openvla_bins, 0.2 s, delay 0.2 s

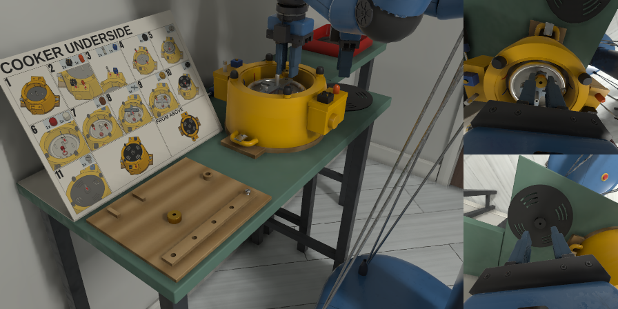R 300 -229 1180, 0 84 54, -12 54 -83, 42. L 131 -200 1039, 0 84 54, 80 32 -51, 23. Base. Camera 520, 0 -84 -54

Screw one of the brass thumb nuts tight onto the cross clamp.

128 128 128 128 128 128 113 128 129 128 129 128 128 0 128 128 128
